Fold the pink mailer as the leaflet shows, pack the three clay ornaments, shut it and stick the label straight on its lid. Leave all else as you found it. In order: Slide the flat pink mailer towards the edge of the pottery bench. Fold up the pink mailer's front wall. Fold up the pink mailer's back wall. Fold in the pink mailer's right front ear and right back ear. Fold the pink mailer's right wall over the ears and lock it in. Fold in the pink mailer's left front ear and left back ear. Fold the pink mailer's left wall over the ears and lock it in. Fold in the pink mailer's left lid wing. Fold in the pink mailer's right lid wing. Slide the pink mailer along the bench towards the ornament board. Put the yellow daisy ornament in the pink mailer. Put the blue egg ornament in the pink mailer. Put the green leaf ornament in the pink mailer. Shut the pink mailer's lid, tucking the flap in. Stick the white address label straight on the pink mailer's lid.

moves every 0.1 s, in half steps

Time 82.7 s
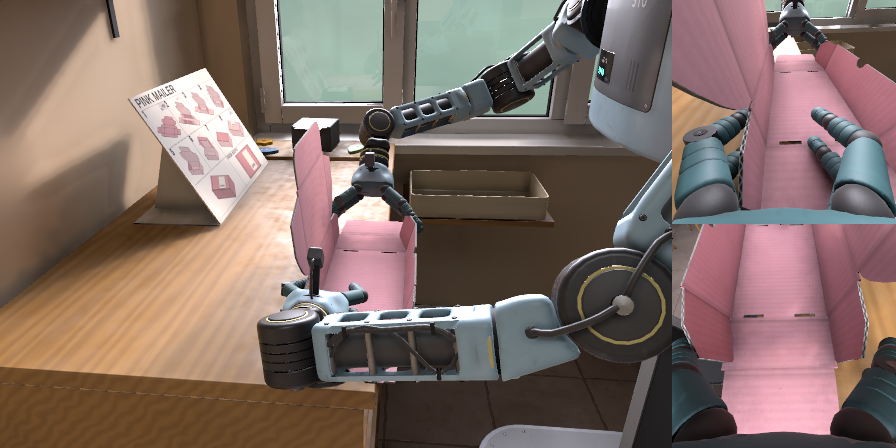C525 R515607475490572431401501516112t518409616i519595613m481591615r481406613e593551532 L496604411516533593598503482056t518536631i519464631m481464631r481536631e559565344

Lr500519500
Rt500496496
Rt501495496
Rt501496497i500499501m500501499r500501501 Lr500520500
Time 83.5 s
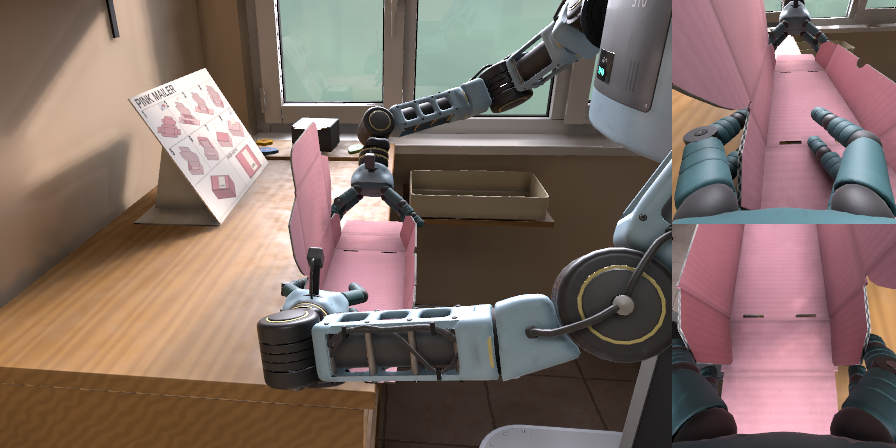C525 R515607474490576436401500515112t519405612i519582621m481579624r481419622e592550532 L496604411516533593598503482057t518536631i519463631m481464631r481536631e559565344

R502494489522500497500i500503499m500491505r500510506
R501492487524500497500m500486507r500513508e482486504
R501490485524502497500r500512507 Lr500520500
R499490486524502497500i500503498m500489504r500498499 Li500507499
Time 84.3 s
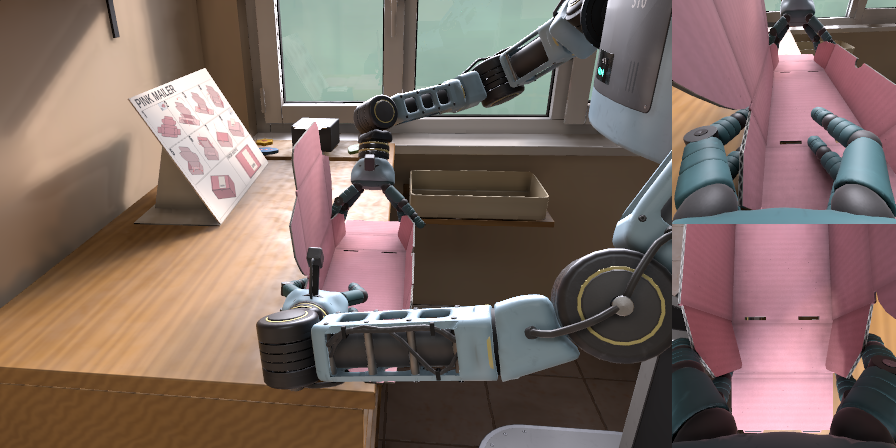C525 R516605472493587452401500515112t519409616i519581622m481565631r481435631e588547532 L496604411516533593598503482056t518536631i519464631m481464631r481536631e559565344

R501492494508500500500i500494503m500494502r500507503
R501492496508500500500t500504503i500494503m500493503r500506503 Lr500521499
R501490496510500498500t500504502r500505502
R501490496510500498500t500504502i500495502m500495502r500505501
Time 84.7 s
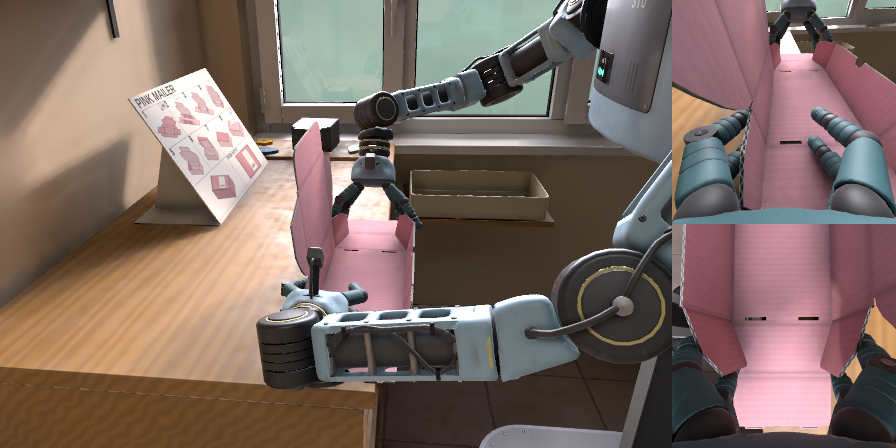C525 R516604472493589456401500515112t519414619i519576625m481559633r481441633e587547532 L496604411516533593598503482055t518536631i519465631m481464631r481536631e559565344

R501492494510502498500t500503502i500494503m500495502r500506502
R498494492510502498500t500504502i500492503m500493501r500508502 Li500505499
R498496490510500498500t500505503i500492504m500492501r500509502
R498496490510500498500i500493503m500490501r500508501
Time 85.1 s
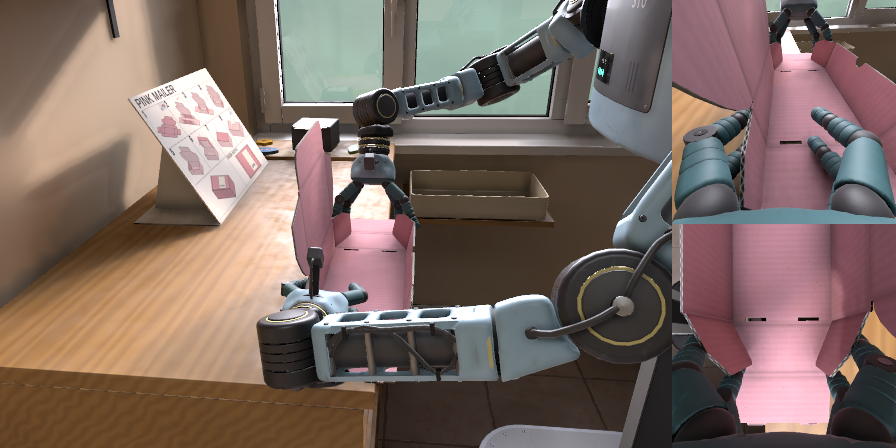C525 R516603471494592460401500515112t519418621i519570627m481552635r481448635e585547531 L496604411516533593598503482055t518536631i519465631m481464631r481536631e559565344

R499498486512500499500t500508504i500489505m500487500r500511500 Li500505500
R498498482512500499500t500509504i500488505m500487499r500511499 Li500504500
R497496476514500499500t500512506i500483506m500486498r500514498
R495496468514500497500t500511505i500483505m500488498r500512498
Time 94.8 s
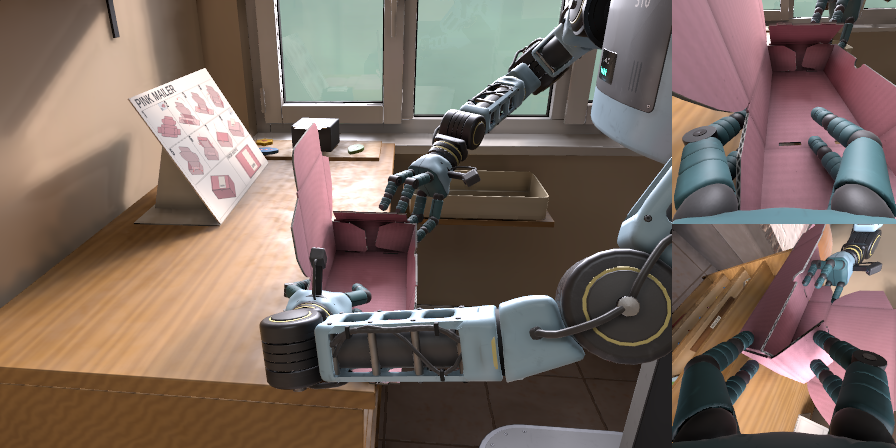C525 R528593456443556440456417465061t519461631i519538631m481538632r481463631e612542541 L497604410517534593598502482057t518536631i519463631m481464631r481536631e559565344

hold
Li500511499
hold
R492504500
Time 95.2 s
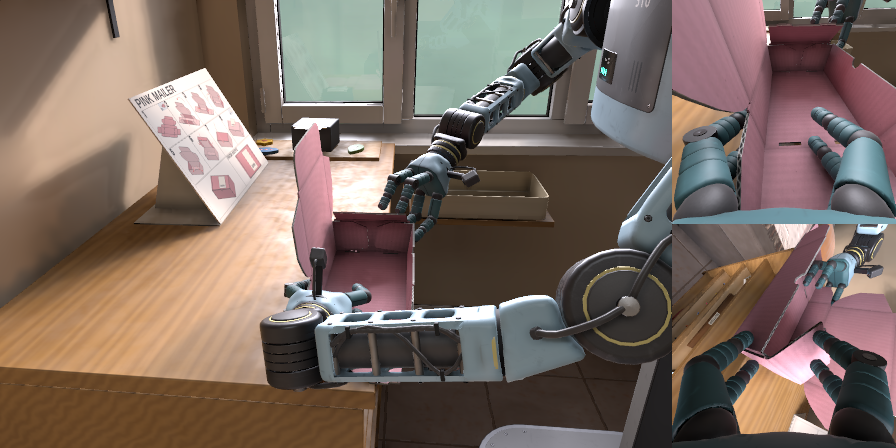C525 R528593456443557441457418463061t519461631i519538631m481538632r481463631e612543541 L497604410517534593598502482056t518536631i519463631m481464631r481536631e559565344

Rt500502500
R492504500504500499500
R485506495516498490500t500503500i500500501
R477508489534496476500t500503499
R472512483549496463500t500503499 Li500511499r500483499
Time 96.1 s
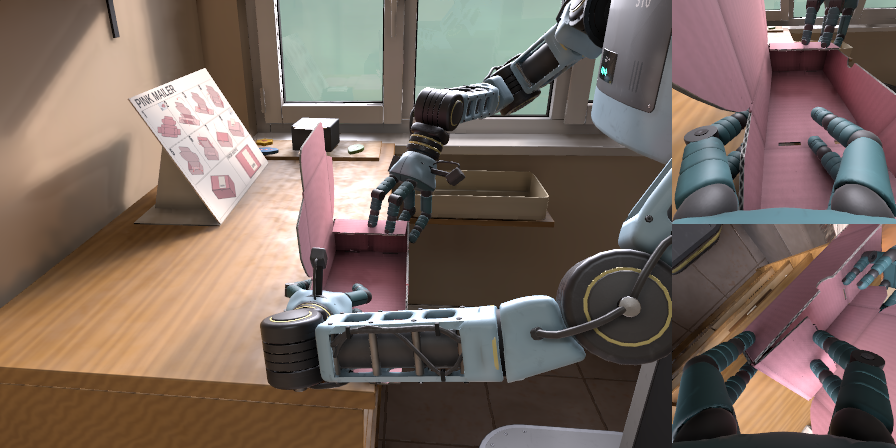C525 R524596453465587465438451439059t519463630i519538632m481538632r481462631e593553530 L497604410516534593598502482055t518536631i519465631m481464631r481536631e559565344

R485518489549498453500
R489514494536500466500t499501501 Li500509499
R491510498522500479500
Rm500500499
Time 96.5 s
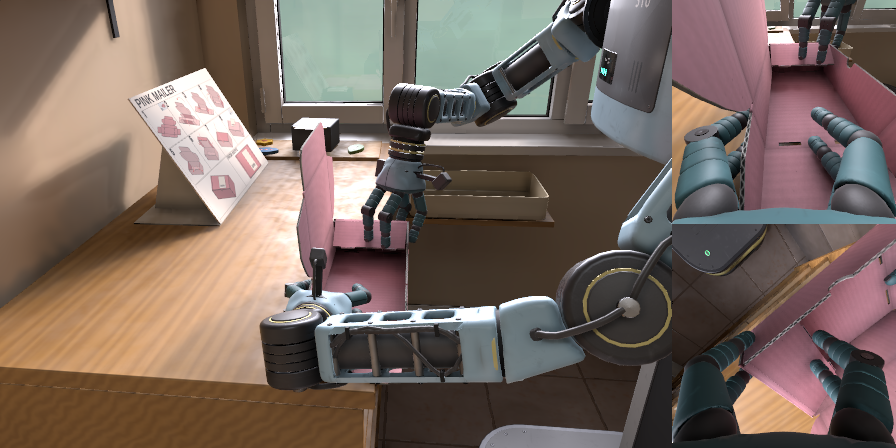C525 R523599452484597484431478431059t519462631i519538632m481538631r481462631e579555520 L497604410517534593598502482055t518536631i519465631m481464631r481536631e559565344

Ri500500499
Rt500501500 Li500508499
hold
Ri500497500m500496500
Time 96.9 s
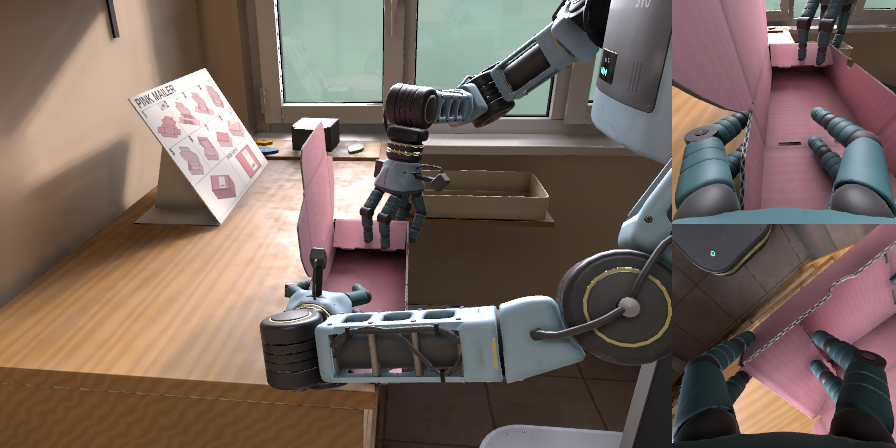C525 R523599452486598486431480431059t519462631i519538631m481538630r481462631e578555519 L497604410517534593598502482055t518536631i519465631m481464631r481536631e559565344

R495506503505498495500t500502500i500493500m500493501r500503500
R495510505509498492500t500513498i500481497m500481498r500519497 Lr500482499
R495514505512498487500t500523495i500468491m500467492r500534491 Li500507499
R495516505514500487500t500527492i500465486m500462486r500540486
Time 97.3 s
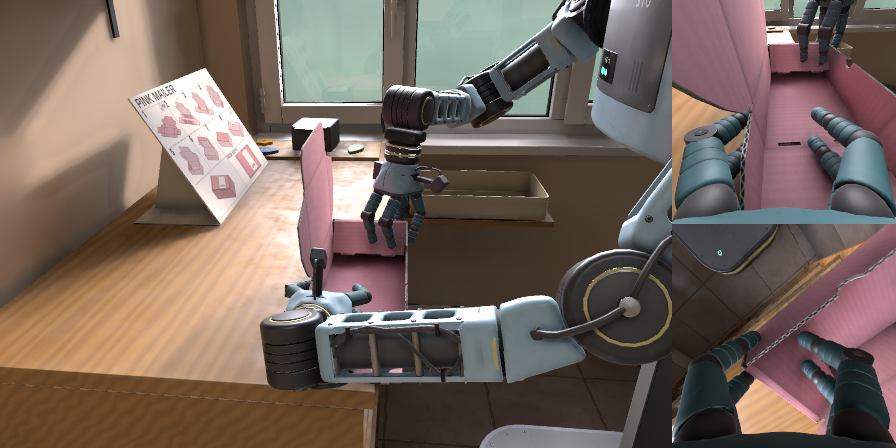C525 R524600453489599490430486430028t519471630i519516627m481523629r481471630e577555518 L497604410517534593598502482056t518536631i519464631m481464631r481536631e559565344

R495514503513500485500i500475490m500470489 Lr500483499
R493512497513500485500t500522494i500485494m500476490r500533487
R495512495514500487500t499513498i500502503m500490497r500522493
R497514497512500487500t499507500i500510506m500497501r500514497 Lr500484499
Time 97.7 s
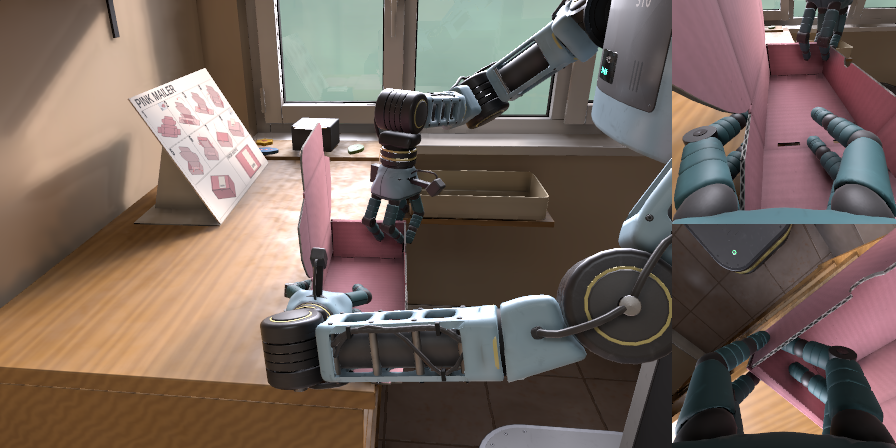C525 R524601454496600498430495429007t519478629i519502622m481513626r481477629e573554515 L497604410516534593598502482056t518536631i519464631m481464631r481535631e559565344

R498518498508500490500t499503500i500514506m500502502r500509498 Li500508500
R498518500t499500501i500515506m500505503r500504500
R498518500t500498501i500513504m500507503r500502500 Lr500485499
Rt500497501i500510503m500507503r500500501
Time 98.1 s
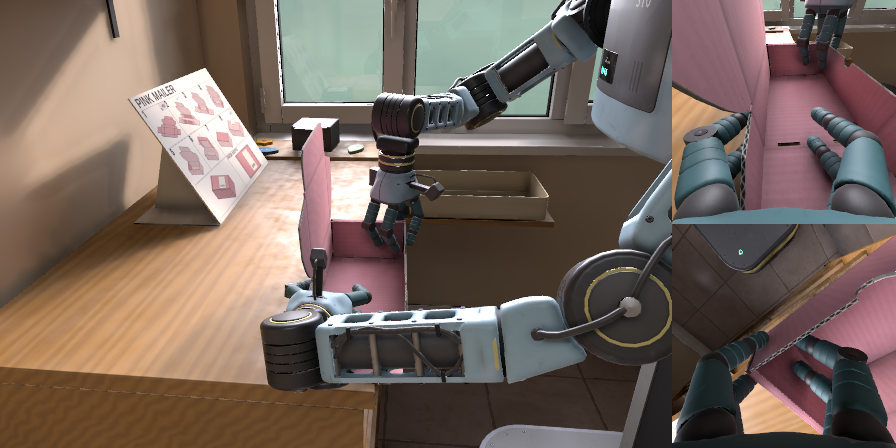C525 R524603454498600501430499429025t519477630i519518629m481519629r481475630e572554513 L497604410516534593598502482056t518536631i519464631m481464631r481535631e559565344

Rt500497501i500508502m500506502r500499501 Lr500485499
Ri500506501m500505501r500499500 Lr500485499
Rt500498501r500499500
Rt500498500i500503501m500503501
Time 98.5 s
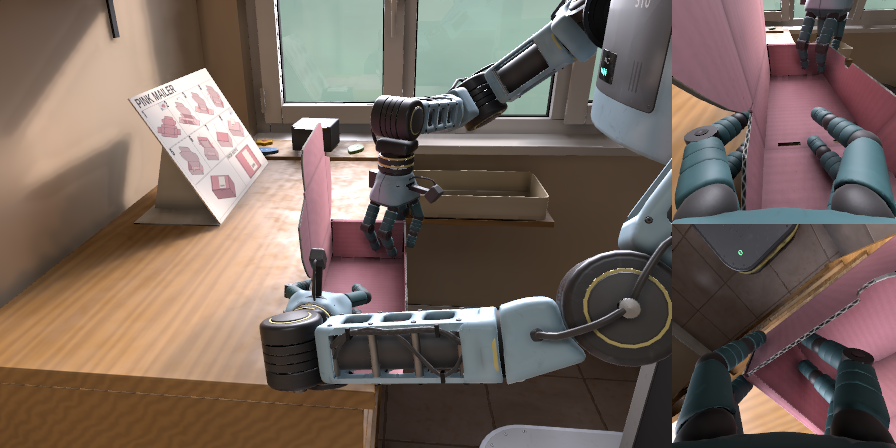C525 R524603454499600501430499429034t519474631i519524630m481525630r481473631e572555513 L497604410516533593598502482055t518536631i519465631m481464631r481536631e559565344

Li500507500r500485499
Rt500501500
R498506502t500505500i500495500r500499500 Li500506499
R499514504i500495500
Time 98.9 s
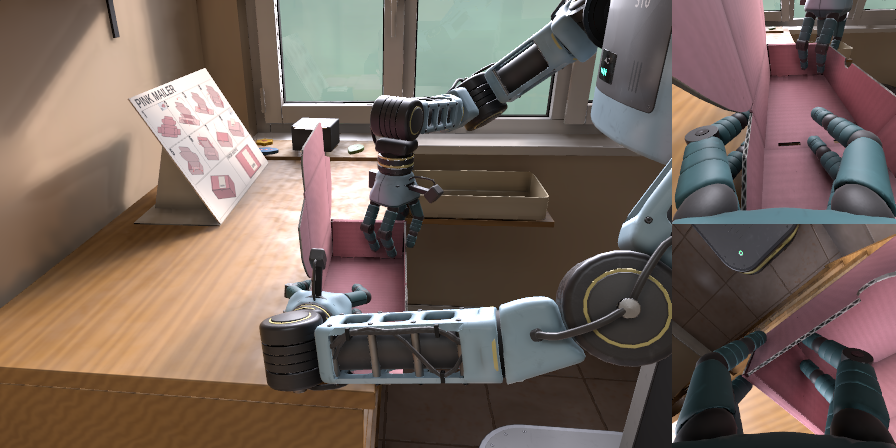C525 R524603454499600500430500429032t519475631i519524631m481527631r481473631e572555513 L497604410516533593598502482055t518536631i519465631m481464631r481536631e559565344

R501520506t500505500i500495500 Lr500486498
R501522506t500499500i500495500
R499518506i500495500
R499514506i500495500 Lr500486499
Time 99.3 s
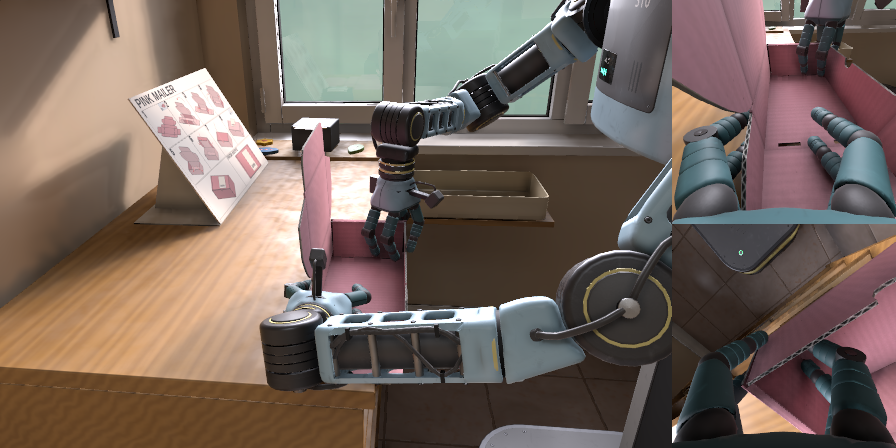C525 R525606454499600500430500429026t519476631i519518631m481527631r481472631e573555513 L497604410516533593598502482055t518536631i519465631m481464631r481536631e559565344

R501510506i500495500 Li500505500
R502506508i500495500m500499500
R502504508498500500500i500495500m500499500
R502504508i500495500m500499500
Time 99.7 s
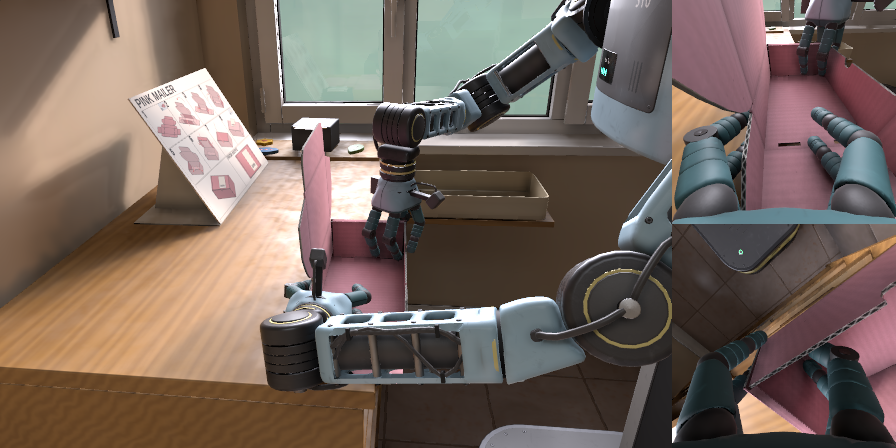C525 R525606455498600500430499428021t519475631i519513631m481530631r481472631e574555514 L497604410516533593598502482055t518536631i519464631m481464631r481536631e560565344

R504502507i500495500m500499500 Li500505500
R504502507498502500500i500495500m500499500
R501502506498502500500i500495500m500499500
R501502506497502503500t500505499i500493497m500491499r500507499
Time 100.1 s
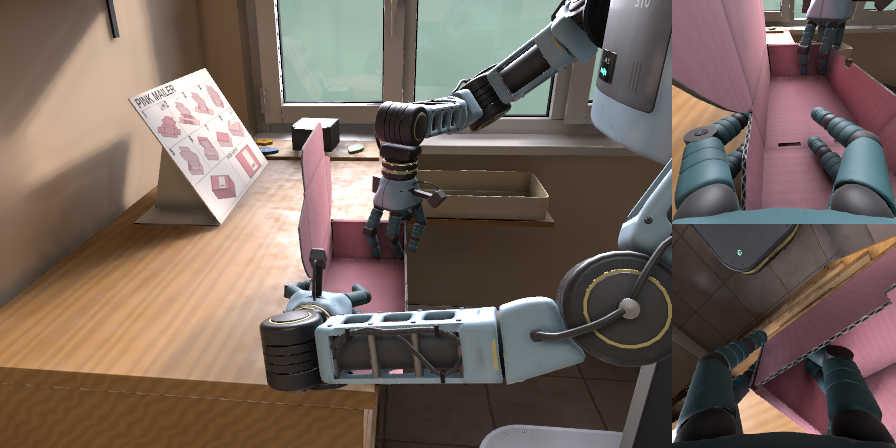C525 R526606455498600499430498429018t519475631i519510632m481533632r481472631e575555515 L497604410516533593598502482055t518536631i519465631m481464631r481536631e560565344

Rt500515495i500479488m500475493r500522493 Lr500487500
Rt500523491i500468478m500462485r500534485 Li500504500
R499500504498500500500t500521490i500469477m500461483r500532484
R499498504498500500500t499519492i500472480r500526487
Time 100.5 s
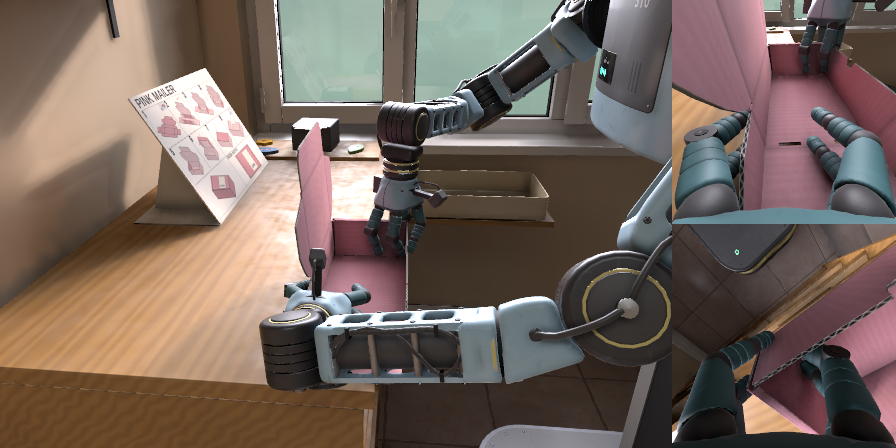C525 R526606456496600498430496429004t520483628i519503629m481524630r481484628e576556516 L497604410516533593598502482056t518536631i519464631m481464631r481535631e559565344

Rm500465484
R500498502498500500500m500471487
Rt499517492i500472479m500479490 Lr500489500
Rt499517492i500471478m500489495
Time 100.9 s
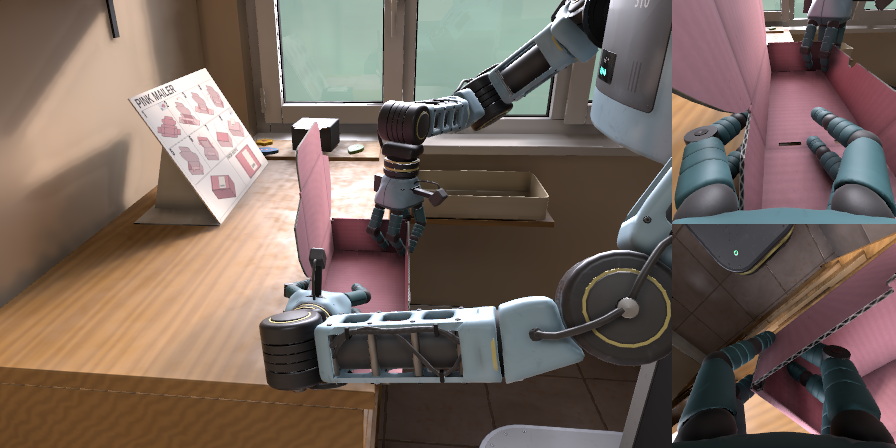C525 R526606456496600497429495429003t519484628i519504629m481511626r481486628e576556517 L497604410516533593598502482056t518536631i519464631m481464631r481535631e559565344

R498500500m500491497
hold
Lr500490500
R498500500
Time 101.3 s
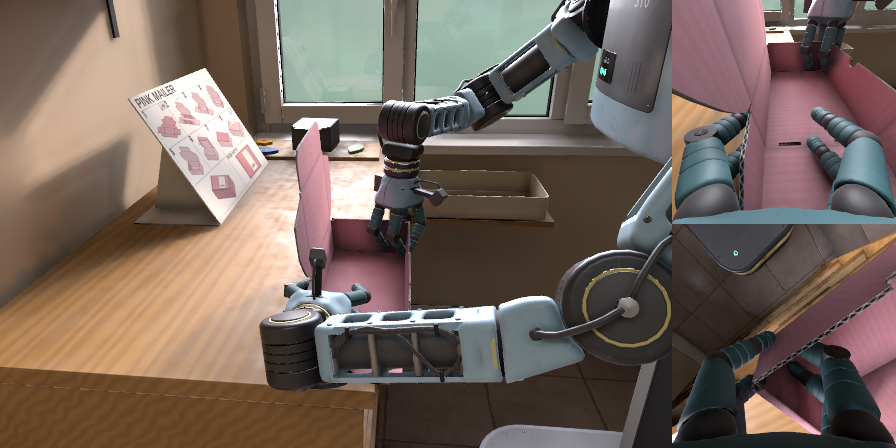C525 R526606456496600497429495430003t519484628i519504629m481512627r481486628e576556517 L497604410516533593598502482056t518536631i519464631m481464631r481535631e559565344

hold
Rt499514494i500475483m500493497r500520490 Lr500491500
R498500500502498498500t499510496i500480487m501500500r500514494
R498502500503498497500t499507497i500484490m500505501r500510496
R498502498505498495500t499505498i500487492m500508502r500506497
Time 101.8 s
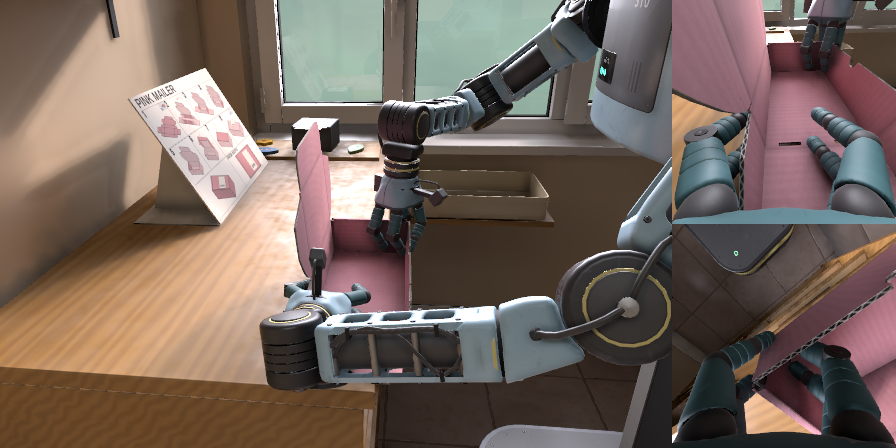C525 R526606456496600497429495430004t519484628i519504629m481513628r481486628e576556516 L497604410516533593598502482056t518536631i519464631m481464631r481535631e559565344

R496504499507496492500t499504499i500488494m500508503r500504499 Lr500492500
R496504499508496490500t499503500i500490495m500499500r500501500 Li500504499
R496506499510498490500i500491496m500497499r500501500
R498506498510498490500t499503499i500492496m500497498 Lr500493500
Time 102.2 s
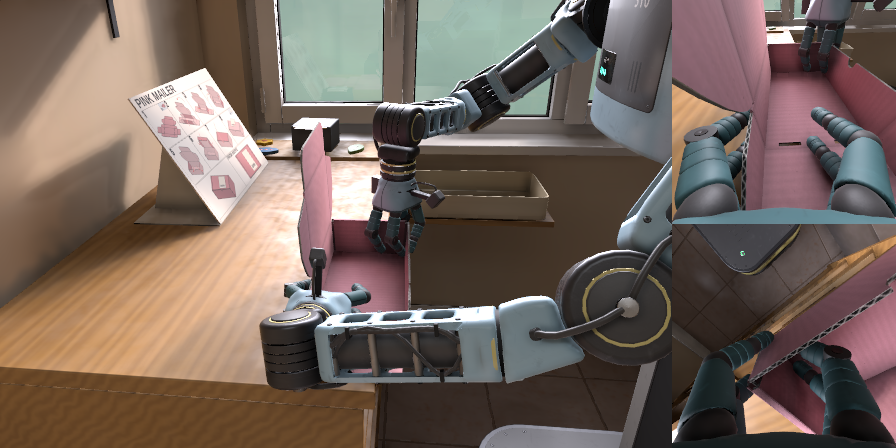C525 R526606456500600501429501429006t519482629i519504629m481517629r481484629e574555514 L497604410516533593598502482055t518536631i519465631m481464631r481535631e559565344

R498506498510498492500i500493497r500501500
R498508500509498492500t499502499m500501500
Ri501494497 Lr500494500
Ri501495498m500502501 Li500503500
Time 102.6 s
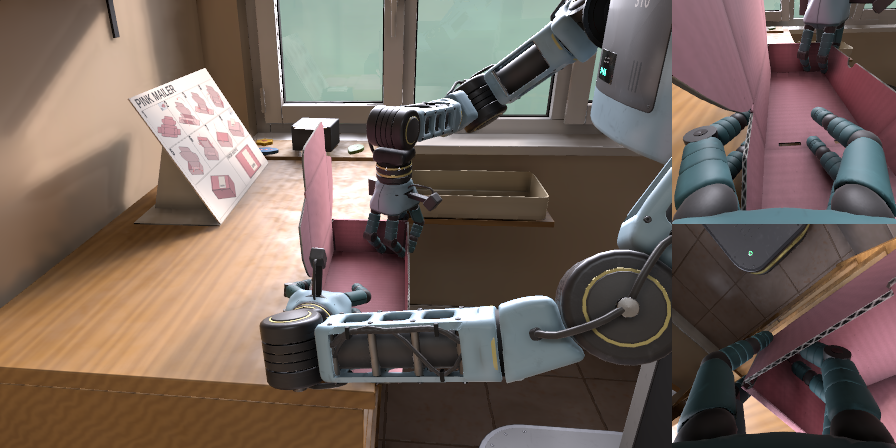C525 R526607456504600506430507429006t519481629i519504628m481516628r481483629e571555511 L497604410516533593598502482055t518536631i519465631m481464631r481534631e559565344

hold
R500506502502498498500 Lr500495501
Rm500501500 Li500502500
Ri501496499
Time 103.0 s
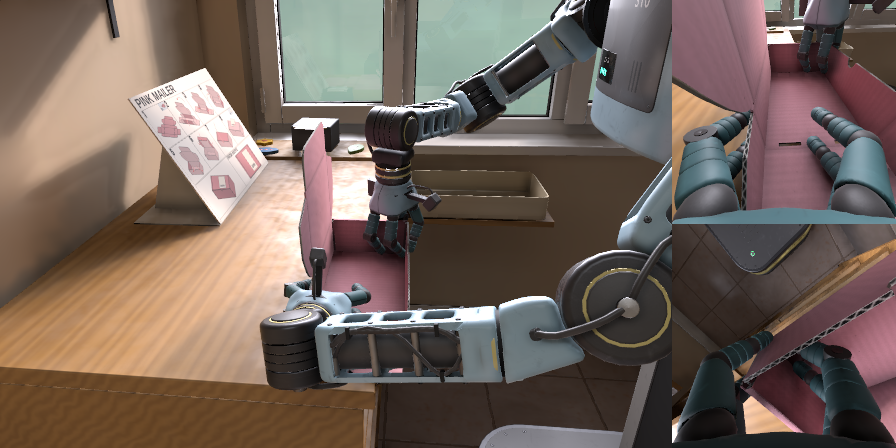C525 R526607456506600506430508429006t519481629i519504628m481518629r481483629e571555511 L497604410516533593598502482055t518536631i519465631m481464631r481535631e559565344

Ri501496499 Lr500495501
R498502500500500500500
Lr500496501
hold
hold
R498502500500500500500 Li500501500
Lr500497501
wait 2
Ri501497499r501502499
Rt500501499i500499499r500501499 Li500501501r500498502
Rt500499500i500501500r500499500
Rt500498500i500502500m500503500r500498500
Rt500496500i500505500m500505500r500496500
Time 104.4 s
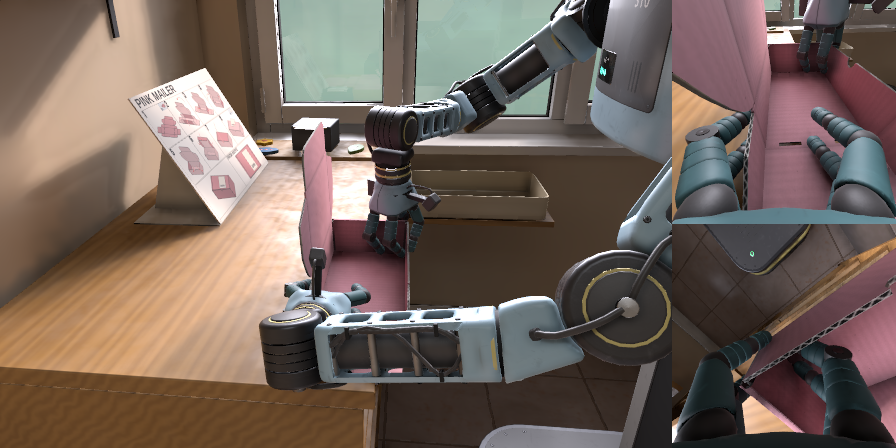C525 R526607456505600506429508430009t519480629i519505629m481519629r481481629e571555511 L497604410516533593598502482055t518536631i519465632m481464631r481535632e559565344

Rt500495500m500504500r500495500 Li500501500r500499501
Ri500504500m500501500 Li500500499
Ri500505501r500499501
Rt499500501i500515502m500502501r500498501
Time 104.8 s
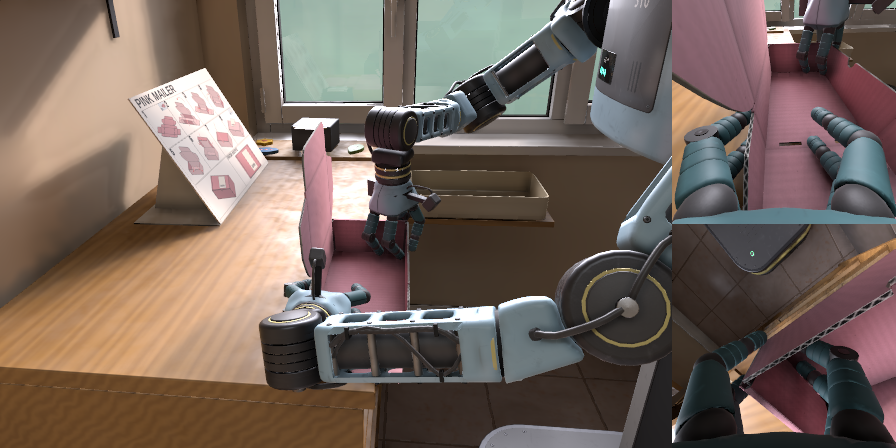C525 R526607456505600506430508429019t519475629i519511629m481522629r481477629e571555511 L497604410516533593598502482055t518536631i519464631m481464631r481535632e559565344

R500482500t499500501i500515502m500503502 Lr500499500
R500454502500498500500t499499501m500504502r500497501
R500424502t500499501i500507501e480472510
R500406502r500498501e469452517 Li500499500r500500501
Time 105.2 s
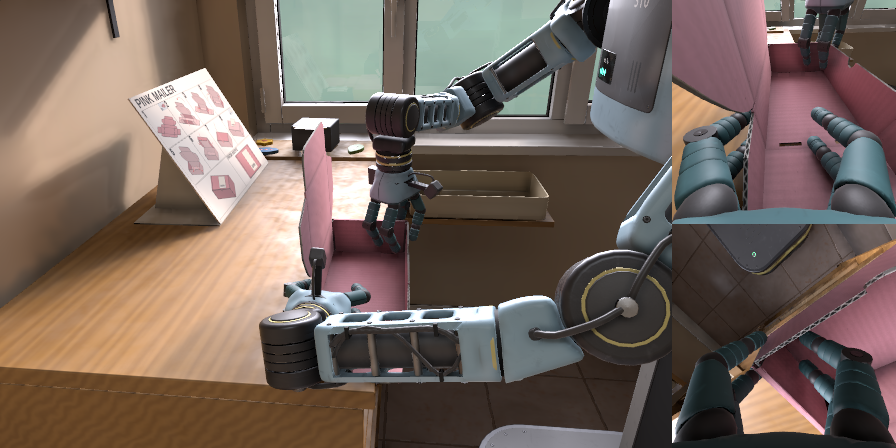C525 R526600456505600506430508429033t518474631i519524631m481525631r481475630e570554512 L497604410516533593598502482056t518536631i519464631m481464631r481535631e559565344

R496412509500486500500e467436529
R492436520496464501500e479438537
R487462534494442501500i500501500
R483482543490428502500
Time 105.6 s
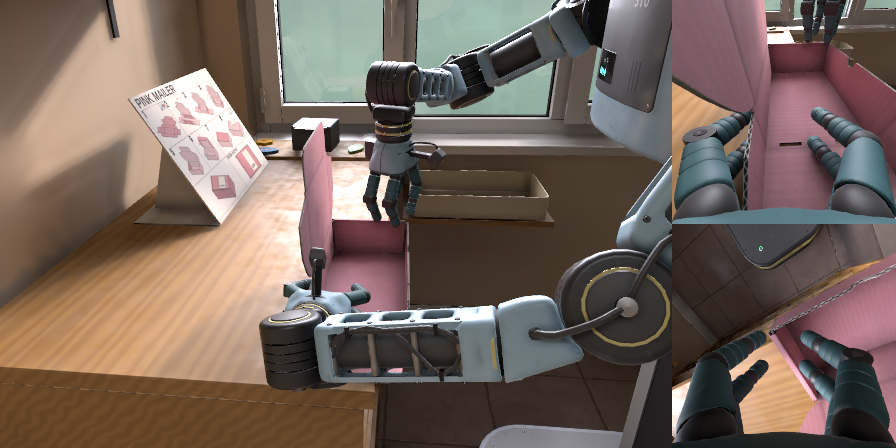C525 R525590459503600505445506417035t519474631i519526631m481525631r481474631e567545517 L497604410516533593598502482056t518536631i519464631m481464631r481535631e559565344

R479496545491424504500
R476508542491422504500
R478516533493436504500 Lr500501501
R484518522
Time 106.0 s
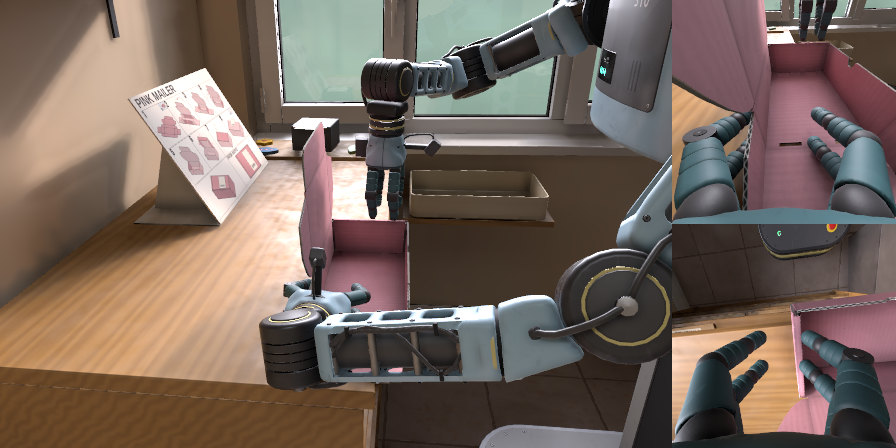C525 R522590465500600501480501402035t519474631i519526631m481525631r481474631e569541523 L497604410516533593598502482056t518536631i519464631m481464631r481535631e559565344

R492518510
R497516503 Lr500501502
R498516500
R498518500
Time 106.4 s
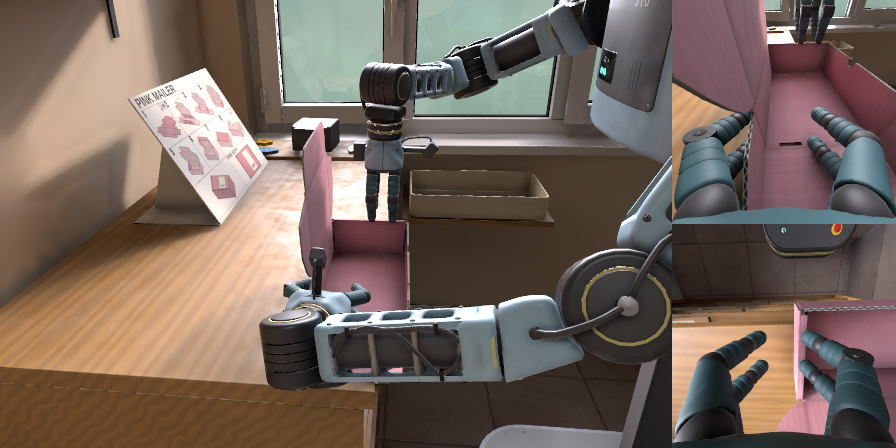C525 R521592465499600500485500401035t519474631i519525631m481524630r481474631e570541523 L497604410516533593598503482056t518536631i519464631m481464631r481535631e559565344

R498522502m500502501
R498526502
Rm500503502 Lr500502501
Ri500502501 Lr500503501
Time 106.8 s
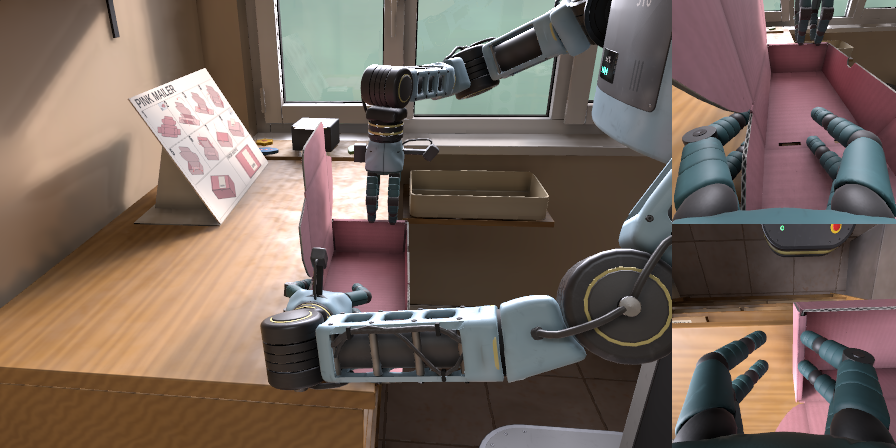C525 R521593465498600499485499401034t519474631i519525630m481524630r481474631e571542524 L497604410516533593598503482057t518536631i519463631m481464631r481534631e559565344

R499522504m500504502
Rm500505503 Lr500504501
hold
Ri500502501
Rm500506503 Lr500505501
R498510502
R498494502i500502501m500507503
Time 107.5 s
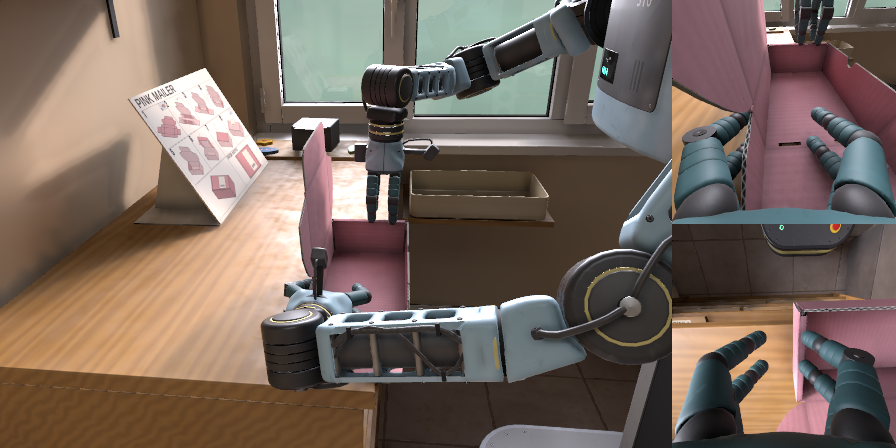C525 R521593465498600499485498401035t519474631i519526631m481525630r481474631e571542524 L497604410516533593598503482057t518536631i519463631m481464631r481535631e559565344

R490478484503500497500i500502501m500507503 Lr500506501
R475466452504500501500i500502501m500506503
R459470423503500505500i500500501m500502501
R447488405504500507500i500499500m500497499
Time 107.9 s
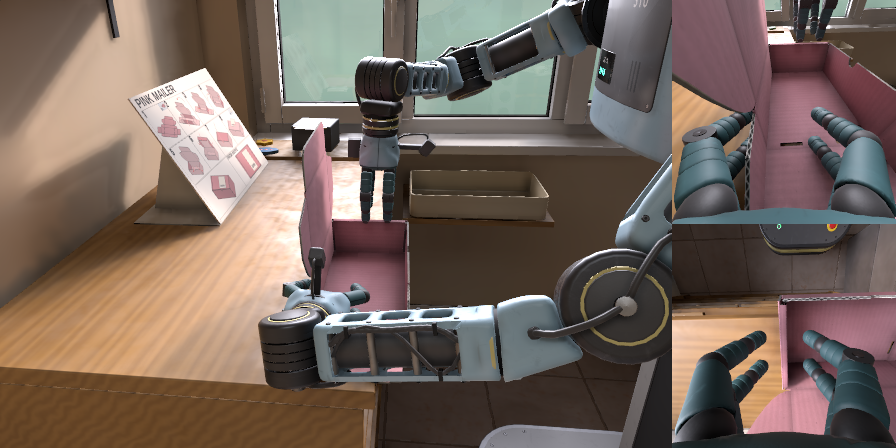C525 R517589458497600500485500401037t519474631i519528632m481530633r481474631e566541519 L497604410516534593598502482057t518536631i519463631m481464631r481536631e559565344

R441520406502500508500m500496498
R441550414502500508500i500499499m500496498
R447578432500500508500 L504516501
R457600452500500510500 L502504498
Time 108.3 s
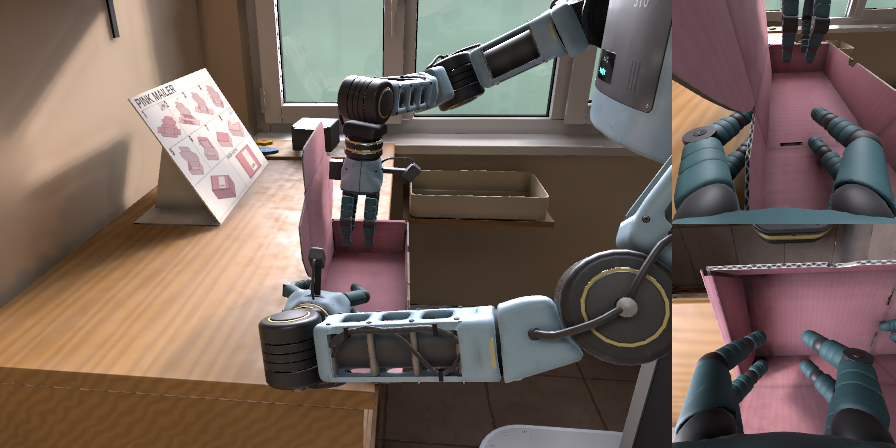C525 R508596446494600501485501401036t519474631i519526631m481526631r481474631e559543506 L497604410516534593598502482057t518536631i519463631m481464631r481536631e559565344

R467596472 L496496470
R481574488 L486490425
R489548496 L477484384
R494532499 L472478359r500501500
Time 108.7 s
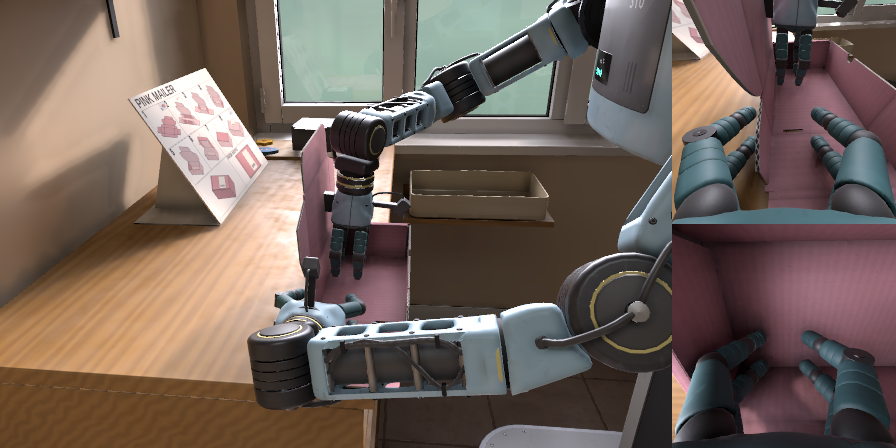C525 R504607443492600501485500401036t519474631i519526631m481526631r481474631e559547501 L494603400515534593598504482057t518536631i519463631m481464631r481540632e560564340

R496522501 L489480371486500503500r500498499
L513486399464498504500r500497499
L538496437444496504500r500497499
Ri500501501 L552504466434496506500
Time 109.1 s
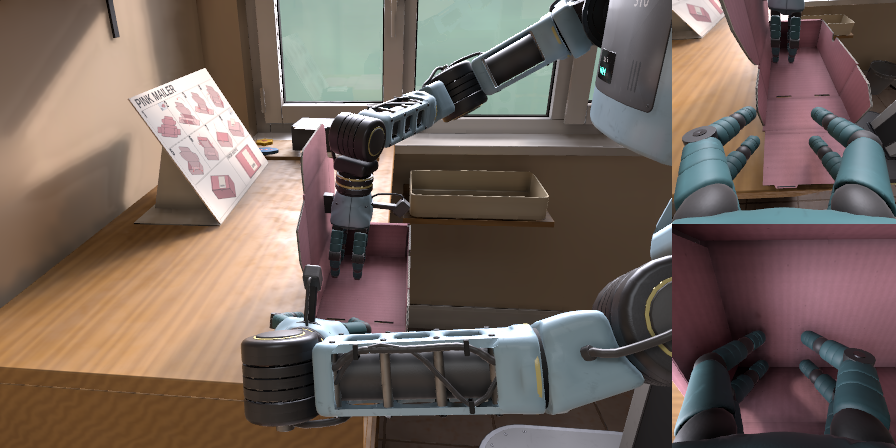C525 R504607443492600502486501401036t519473631i519525630m481526631r481474631e558547500 L496601384513551585598503483057t518536631i519463631m481464631r481537631e562560331

L556512496429496505500
Rt499501501 L549520520427496505500
R499520504 L534520527442496504500
Ri500502502 L519514522462496504500
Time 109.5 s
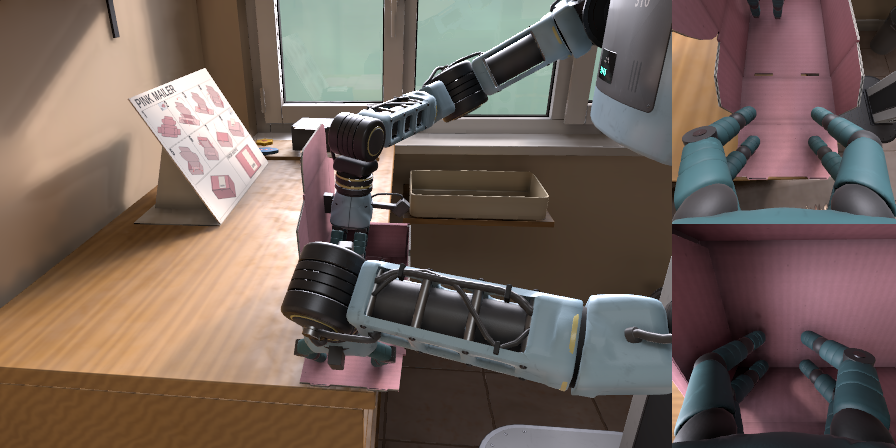C525 R504607443492600502486501401036t519473631i519525630m481526631r481474631e558547499 L503605385509578562599500485057t518536631i519463631m481464631r481536631e568557322

Rt499502501
hold
hold
hold
hold
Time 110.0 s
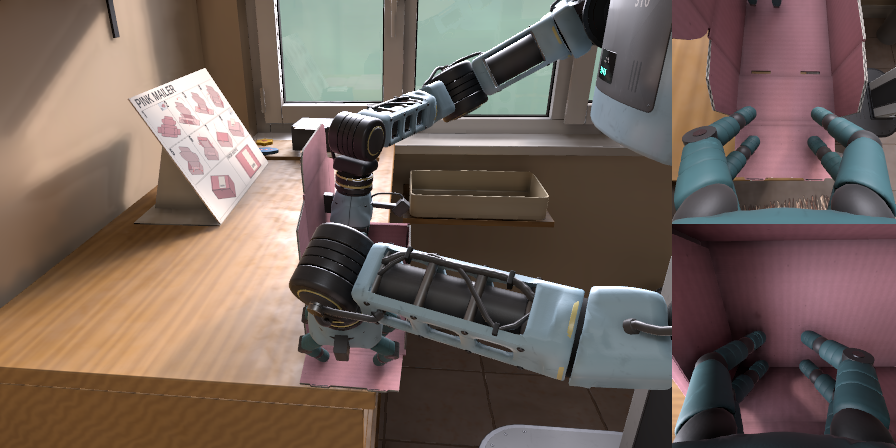C525 R504607443492600501485500401035t519474631i519526631m481526631r481474631e558547499 L504605385508581557599500486057t518536631i519463631m481464631r481536631e568557321

Ri500502502 Lt500504501i500496501m500496501r500505501
Lt500521500i500480500m500479500r500521500
Lt500542493i500461494m500461495r500540495
Ri500503501 Lt500548485i500450484m500449485r500552485
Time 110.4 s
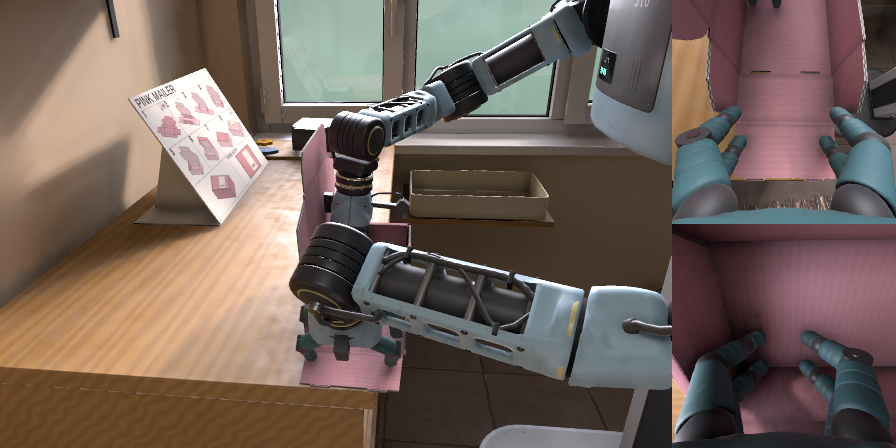C525 R504607443492600501485500401035t519474631i519525631m481526631r481474631e558547500 L504605386508581557599500486109t518565630i519440630m481440631r481559631e568557321

Lt500539481i500461483m500458481r500544481
Li500474484m500474484r500527484
Lt500510491i500485488
Lt500503498i500493495
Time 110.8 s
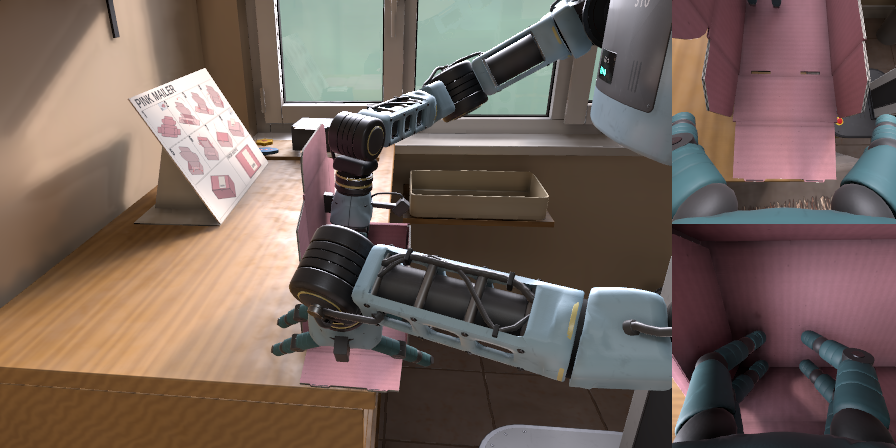C525 R504607443493600501485500401035t519474631i519526631m481526631r481474631e558547500 L504605386508581558599500486112t518592615i519408615m481407614r481594614e568557321

Lt501500500i500499499m500499499r500500499
L501504512498502500500t500487509i500513509m500513508r500487509
Ri500503502 L504512530496502501500t500487508i500513508m500513508r500487508
Rt498502500 L506512546494504501500t500488507i500512508m500512507r500488508
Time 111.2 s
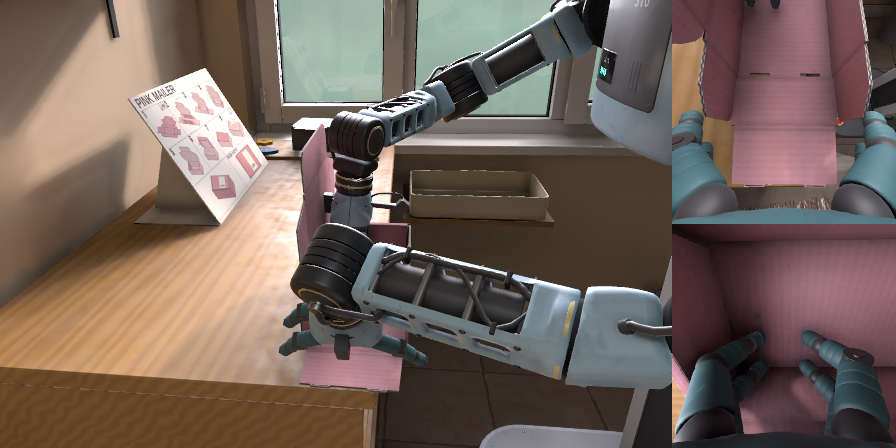C525 R504607443493600501485500401035t519474631i519526631m481526631r481474631e558547499 L504606388509582557599500485112t519583621i519416620m481416620r481584620e568557322

L508506556492502502500t500490506i500511507m500511507r500489507e484506520
L507500550490502502500t500503498i500498499m500512508r500489507
L506496538490500502500i500496497m500512508r500489507
Rt500501501i500504502 L503494526490500502500m500513506r500486506
